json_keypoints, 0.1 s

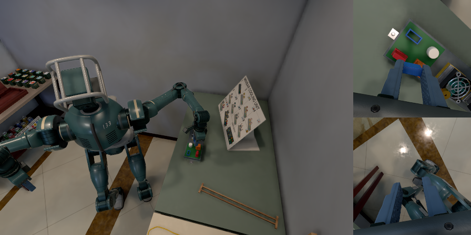R 302 -278 273, 0 0 -100, -74 -67 1, 31. L 183 505 138, -6 -11 -99, -99 10 4, 26. Base. Camera 832 228 1011, -70 18 -69, 27 96 -2
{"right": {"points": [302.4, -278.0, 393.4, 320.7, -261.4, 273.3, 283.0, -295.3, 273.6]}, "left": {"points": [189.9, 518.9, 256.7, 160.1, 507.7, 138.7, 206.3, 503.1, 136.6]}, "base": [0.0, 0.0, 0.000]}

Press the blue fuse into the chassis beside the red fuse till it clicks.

{"right": {"points": [302.4, -277.9, 393.5, 320.7, -261.4, 273.4, 283.0, -295.3, 273.7]}, "left": {"points": [191.5, 509.1, 251.3, 171.9, 494.5, 133.4, 191.9, 489.2, 132.5]}, "base": [0.2, 0.2, 0.000]}
